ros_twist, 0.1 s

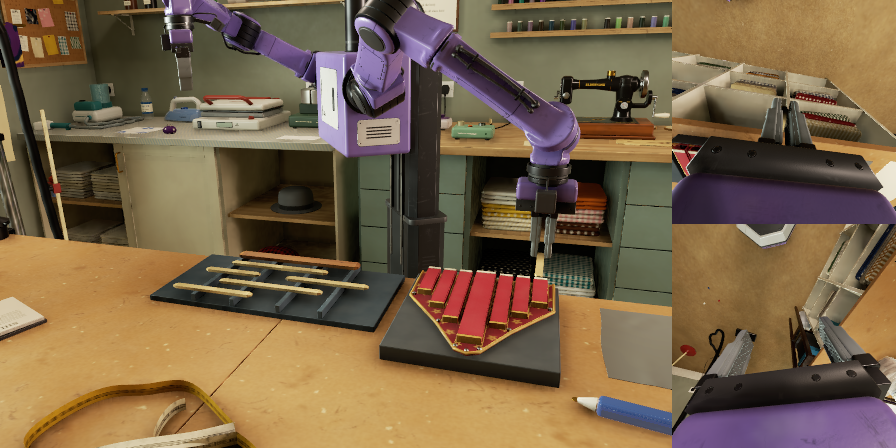R 487 41 314, 0 0 -100, 0 100 0, 94. L -100 659 44, 0 0 -100, -83 55 0, 11. Camera 455 1491 408, -21 -93 -31, -97 23 -3

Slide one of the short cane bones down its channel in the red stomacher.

right_twist: {linear: {x: 0.000, y: 0.000, z: 0.000}, angular: {x: 0.00, y: 0.00, z: 0.00}}
right_gripper: {position: 0.094}
left_twist: {linear: {x: 0.024, y: 0.040, z: -0.004}, angular: {x: 0.00, y: 0.00, z: 0.00}}
left_gripper: {position: 0.000}
